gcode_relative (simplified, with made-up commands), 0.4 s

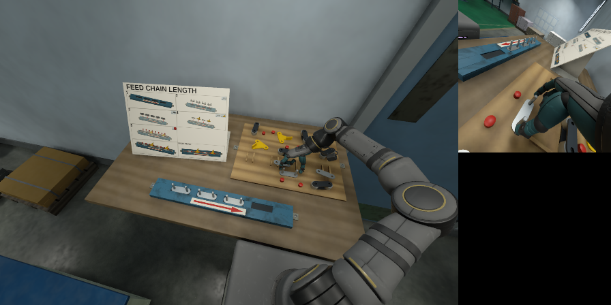R 472 34 903, -26 -1 -97, -2 100 0, 44, tips 13 0 104, 13 77 105, 5 37 62. Base. Head 13 50. Camera 15 176 1503, 62 14 -77, 23 -97 0

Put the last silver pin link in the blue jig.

G91 G1 X-0.1 Y0.2 Z-1.6 A0.0 B0.0 C0.0 S22.6
M100 (thumb) 0.0 5.0 0.0
M100 (index) 0.0 -6.9 0.0
M100 (middle) 0.0 -0.1 -2.2
